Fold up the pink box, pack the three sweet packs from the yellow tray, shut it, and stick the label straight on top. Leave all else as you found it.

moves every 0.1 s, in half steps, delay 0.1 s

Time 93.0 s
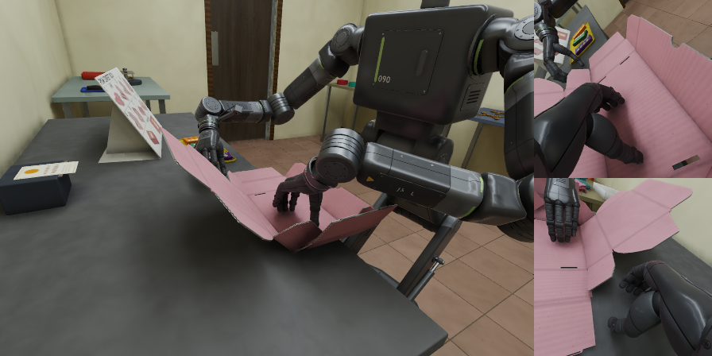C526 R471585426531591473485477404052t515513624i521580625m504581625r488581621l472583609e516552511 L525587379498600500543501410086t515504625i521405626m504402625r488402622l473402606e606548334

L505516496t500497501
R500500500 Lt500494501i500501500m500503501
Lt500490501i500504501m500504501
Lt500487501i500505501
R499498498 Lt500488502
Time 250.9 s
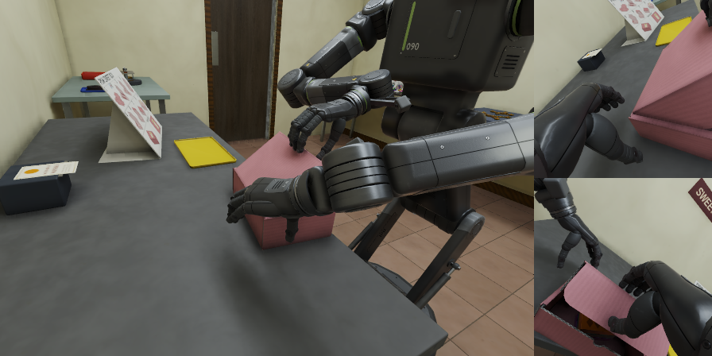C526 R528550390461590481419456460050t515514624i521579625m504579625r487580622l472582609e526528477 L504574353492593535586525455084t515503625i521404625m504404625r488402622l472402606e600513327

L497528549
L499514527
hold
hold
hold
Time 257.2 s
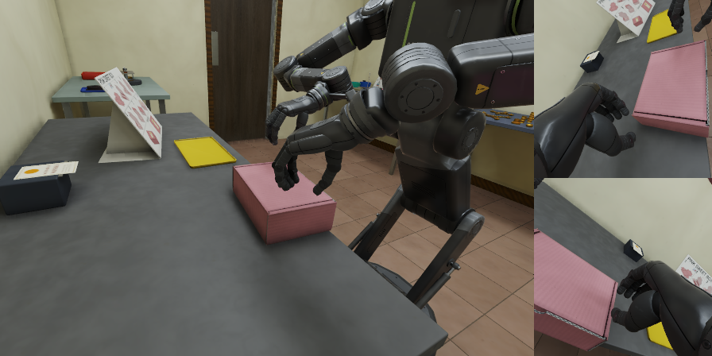C526 R509556426466593487413464466026t515527624i521567625m504568625r487568622l473570609e524516518 L525550354493599512583513446031t515477624i521432625m504430625r488430622l473428609e620489310

L510498509t500498500i500499500m500501500
L500500500502502499500
L500500500
R502498499
hold
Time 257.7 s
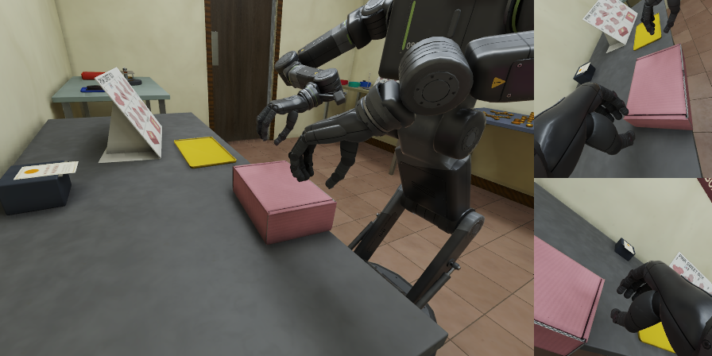C526 R507556429464593488413462467026t515526624i521567625m504568625r487568622l473570609e524515519 L527550355492599511580513441028t515474624i521431625m504431625r488430622l473428609e620489310

R500498504 Lt500501500
R470498552499504507500 L516496511497508503500
R428500621496510515500 L533494521494518507500
R415500650493512518500e546414631 L534494522494516507500
R427500634495512518500e540420603 L520494515497508503500
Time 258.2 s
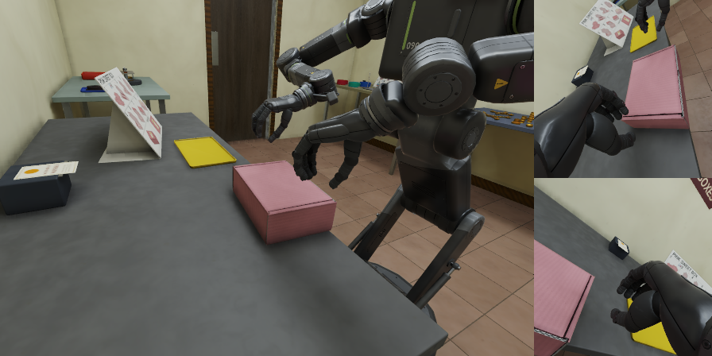C526 R497556443458590488415456472026t515526624i521567625m504568625r487568622l473570609e530505537 L531550358490599510575514435029t515476624i521430625m504431625r488430622l473428609e623489309

R439500601497510512500
R434500583498510512500
R425500569498510510500
R419500565498508510500
R411500561497508508500
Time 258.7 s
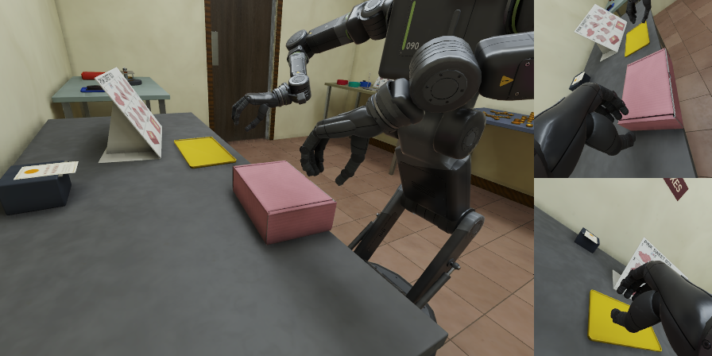C526 R480556466448585489418447480026t515526624i521567625m504568625r487568622l473570609e536494548 L532549359490599509573514434029t515476624i521430625m504431625r488430622l473428609e623489309

R407500558497508508500
R401500554498510505500
R400500552498510505500
R400500546498510505500e482502484
R399500544498508505500
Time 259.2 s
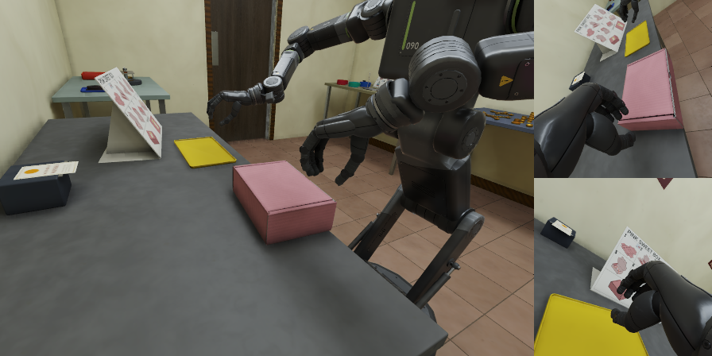C526 R455557480443582491419442488026t515526624i521567625m504568625r487568622l473570609e535492548 L532549359490599509573514434029t515476624i521430625m504431625r488430622l473428609e623489309

R424498531499506503500
R465498515
hold
L504498498
hold
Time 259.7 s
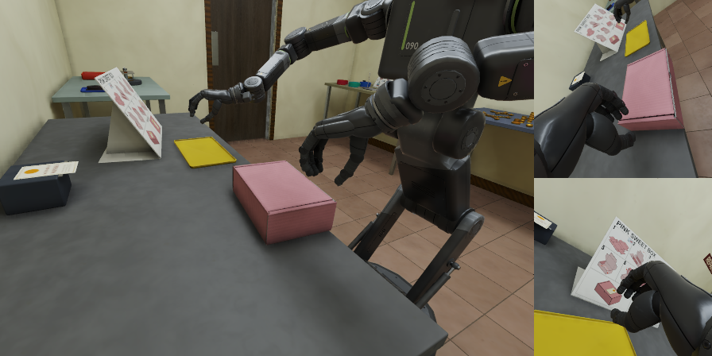C526 R443557486442581493420441491026t515526624i521567625m504568625r487568622l473570609e533493546 L532549359490599509573514434029t515476624i521430625m504431625r488430622l473428609e623489309

hold
hold
R504498498 L501500497
hold
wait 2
B502500502
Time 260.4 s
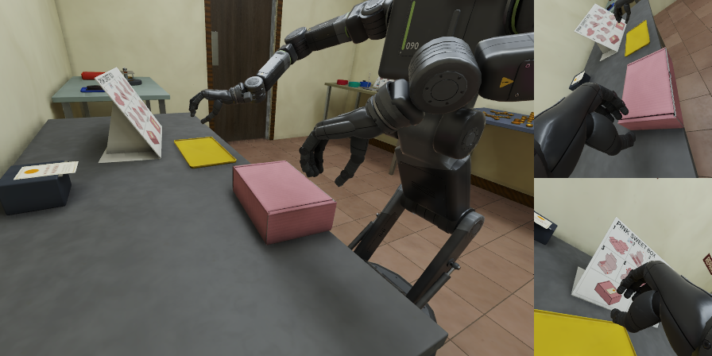C526 R443557486442581493420441491026t515526624i521567625m504568625r487568622l473570609e533493546 L532549358490599509573514434029t515476624i521430625m504431625r488430622l473428609e624489309

B509497511
B521493525
B535489542
R489506496 B547487554
L489504496 B555485563
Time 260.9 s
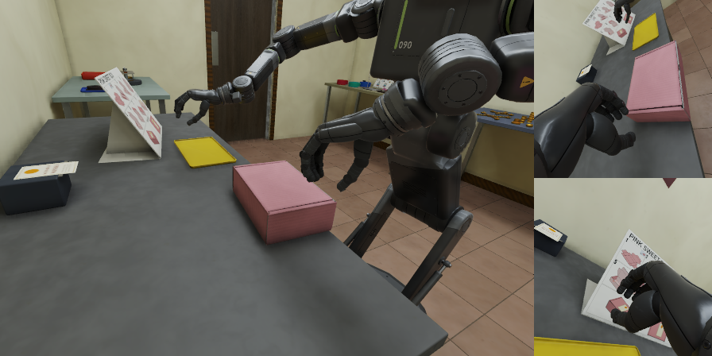C526 R427556465442581487421441482026t515526624i521567625m504568625r487568622l473570609e509493533 L529549348489599508580514442029t515476624i521430625m504431625r488430622l473428609e624489308

B559484567
B557485566
B552486561
B544488552
B532491538
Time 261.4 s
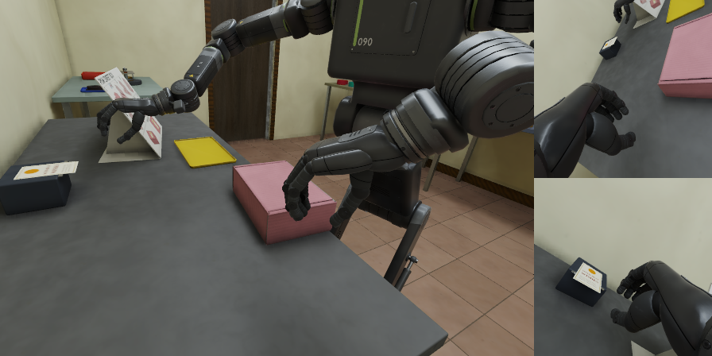C526 R397557414447581474427441465026t515526624i521567625m504568625r487568622l473570609e463493500 L522550322488599506591514461029t515476624i521430625m504431625r488430622l473428609e626489306

B518495522
hold
hold
hold
hold
